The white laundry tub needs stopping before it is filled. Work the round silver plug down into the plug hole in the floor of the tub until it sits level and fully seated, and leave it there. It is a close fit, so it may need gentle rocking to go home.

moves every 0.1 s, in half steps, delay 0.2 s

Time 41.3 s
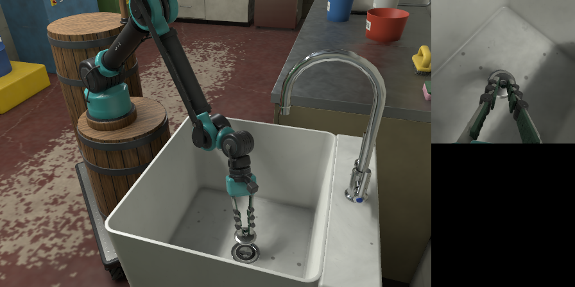C534 R516710440507590458401500484019

R498534500
R498522500
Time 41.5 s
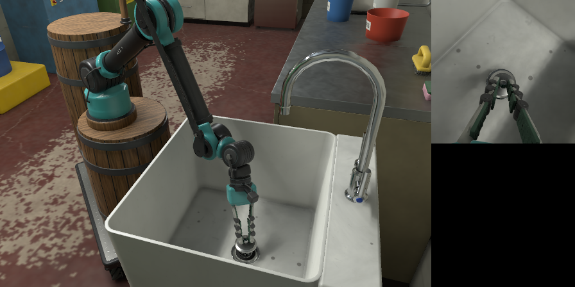C534 R516717439507590458401500484019

R498512500501500498500
R498508500501500496500
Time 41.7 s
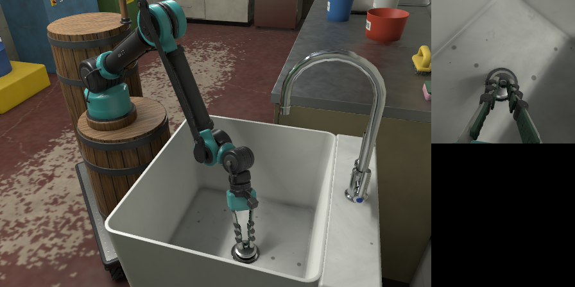C534 R516721439507590458401500484019

R499504502500500498500
R499502502499500504500
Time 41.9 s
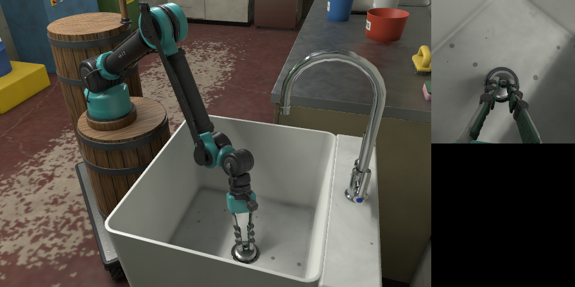C534 R516723439508590458401501484019

R500502502500500508500
R500504502500500506500
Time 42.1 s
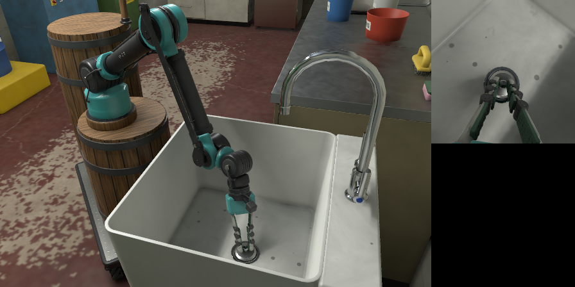C534 R516723439508590458401501484019

R500508500500500500500
R498514500501500496500
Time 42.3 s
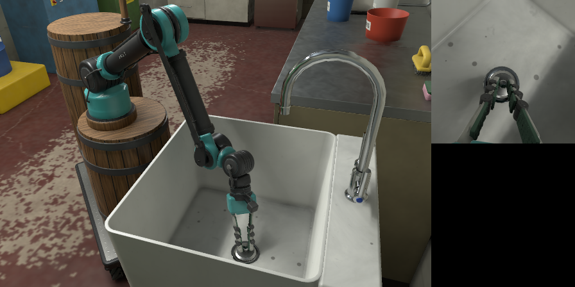C534 R516723439505590458401498484019

R498518500
R498522500502500500500
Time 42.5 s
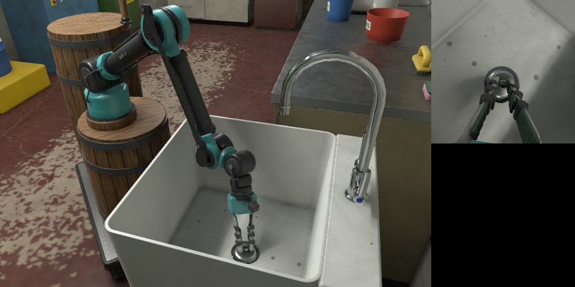C534 R516724439506590457401499484019

R498520500
hold
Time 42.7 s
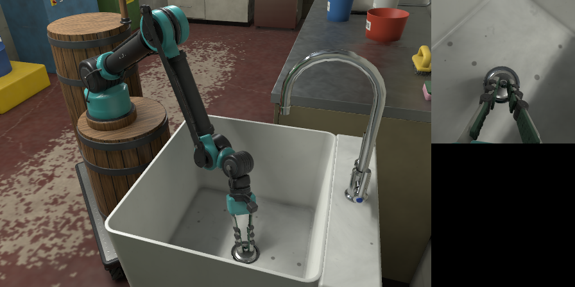C534 R516725439507590457401500484019

hold
R500508500502500501523
R500500500
R500498500
